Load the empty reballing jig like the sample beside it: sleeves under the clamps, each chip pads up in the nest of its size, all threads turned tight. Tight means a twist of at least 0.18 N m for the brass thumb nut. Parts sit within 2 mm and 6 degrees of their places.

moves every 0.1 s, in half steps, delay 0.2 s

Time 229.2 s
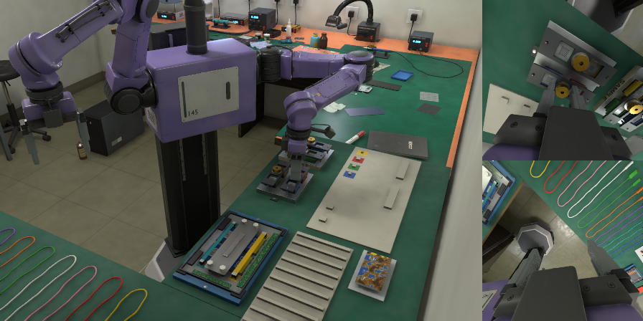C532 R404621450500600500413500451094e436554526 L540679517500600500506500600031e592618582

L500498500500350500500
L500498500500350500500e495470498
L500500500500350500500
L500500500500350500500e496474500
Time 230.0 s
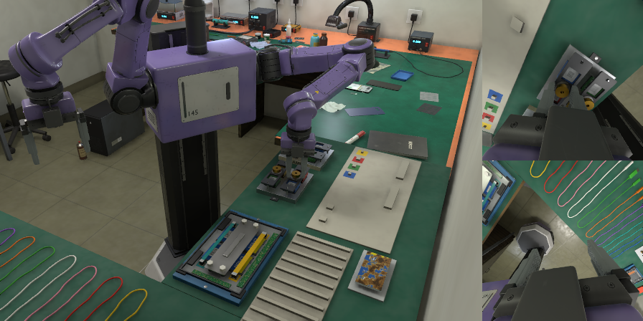C532 R404621450500600500413500451094e436555526 L540679517500600500400500499031e591608582

L500498500500350500500e491468499
L500498500500350500500
L500498500500376500500
L500500500498418501500e494482500
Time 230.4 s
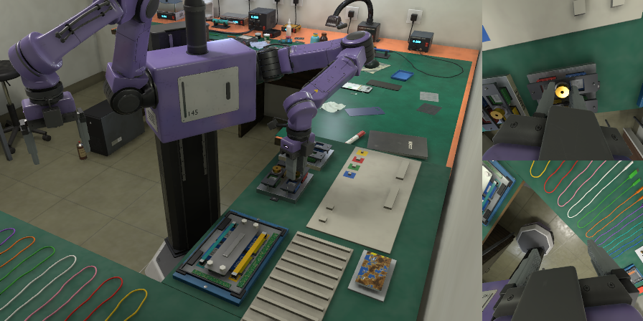C532 R404621450500600500413500451094e436555526 L540679517500600500433500426031e589603581

hold
hold
hold
hold
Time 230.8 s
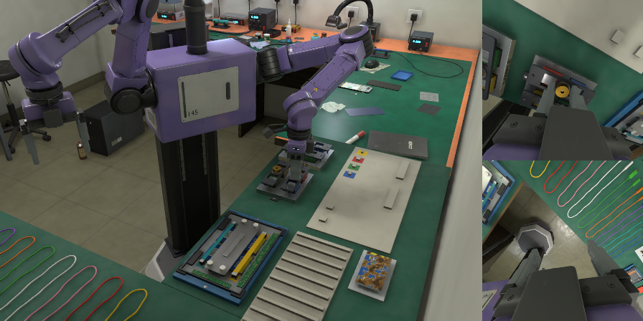C532 R403621450500600500413500451094e436555526 L540679517500600500481500402031e588599581

L498500501500500500485
hold
hold
hold
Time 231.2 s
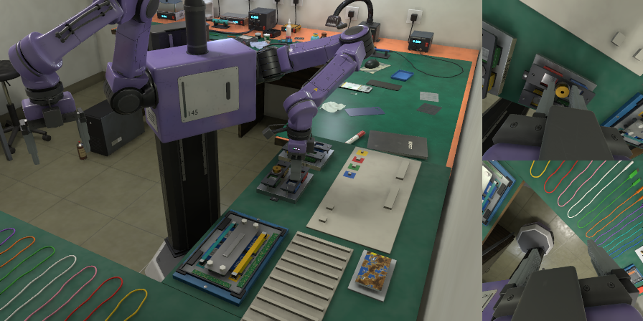C532 R404621450500600500413500451094e436555526 L540679517500600500483500401025e588599581

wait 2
L500500500500546500500
L500500500500590500500e506524500
L500500500500628500500
L500500500500642500500e511538502
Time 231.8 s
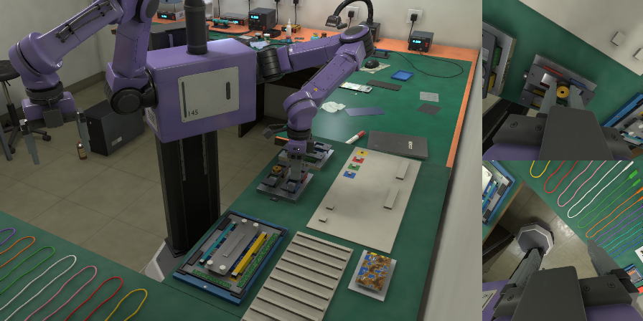C532 R404621450500600500413500451094e437555526 L540679517500600500479500402024e588599581

L500500500500646500500
L500500500500648500500e509536501
L500498500500648500500
L498498501500648500500e506536500
